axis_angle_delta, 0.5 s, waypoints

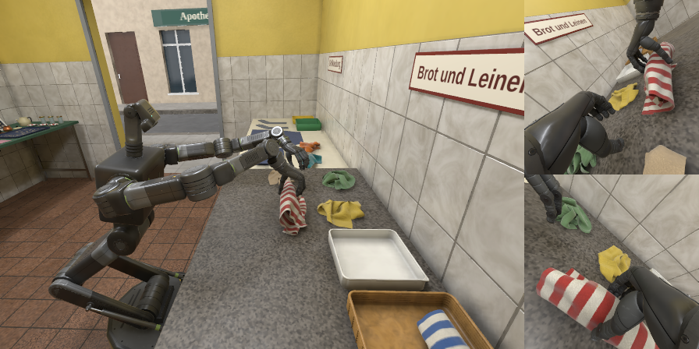R 709 -58 96, 2 0 -100, 100 1 2, 56, tips 18 -11 123, 21 61 126, 4 59 127, -12 56 121, -28 53 109. L 758 159 107, 23 -37 -90, -48 76 -44, 49, tips 15 -15 124, 21 -79 125, 4 -79 126, -12 -80 121, -28 -82 109. Base. Camera 564 -1005 604, 1 91 -41, 100 -3 -3

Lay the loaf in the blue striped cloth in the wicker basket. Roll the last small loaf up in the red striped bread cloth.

right position: 0.1 -0.1 0.6; rotation: -0.15 0.57 -0.81 0.6; gripper: 4.1; thumb: -0.3 2.1 0.3; index: -0.1 -1.2 -0.4; middle: 0.1 -0.8 -0.4; ring: 0.0 -0.1 0.0; little: 0.1 -0.1 0.0
left position: 0.1 0.0 0.0; rotation: 0.30 0.43 0.85 0.6; gripper: 5.0; thumb: 0.0 0.0 0.0; index: 0.0 0.0 0.0; middle: 0.0 0.0 0.0; ring: 0.0 0.0 0.0; little: 0.0 0.0 0.0
base: 0.0 -0.1 0.0
